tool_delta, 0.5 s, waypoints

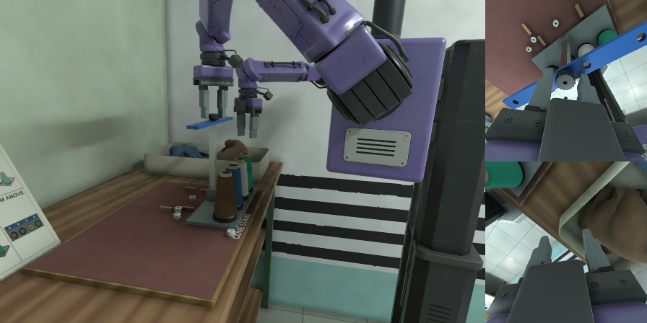R 20 155 1075, 0 100 0, -69 0 73, 50. L -77 69 829, 0 100 0, 84 0 54, 40. Base. Camera 341, 1 23 97, 100 -3 0

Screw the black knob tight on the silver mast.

R500500500 L500500499500500358500 B500500500
